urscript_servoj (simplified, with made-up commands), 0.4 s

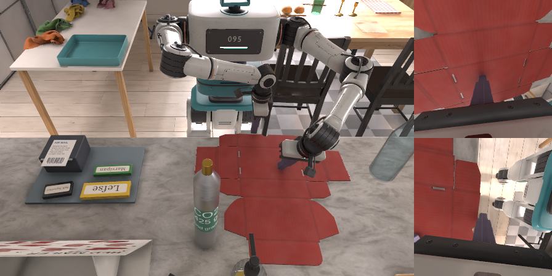R joints 99 -5 -104 100 -79 73 15, 289 91 12, -7 0 -100, -100 6 7, 0. L joints 89 29 -99 67 -65 92 -146, 478 160 18, -37 -18 -91, 0 -98 19, 0. Torso joints 382. Base. Camera 1107 -128 776, -71 3 -70, 2 100 2
right: servoj([1.7267, -0.0844, -1.8154, 1.7432, -1.3793, 1.2750, 0.2592])
right: rq_move(255)
left: servoj([1.5564, 0.5059, -1.7332, 1.1736, -1.1335, 1.6064, -2.5400])
left: rq_move(255)
set_torso([0.382])
set_base([0.000, 0.000, 0.0000])

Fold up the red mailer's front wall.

right: servoj([1.7220, -0.0744, -1.8160, 1.7048, -1.3748, 1.2845, 0.2084])
left: servoj([1.5330, 0.4972, -1.7443, 1.1604, -1.1451, 1.5870, -2.5508])
set_torso([0.381])
set_base([0.000, 0.000, 0.0001])
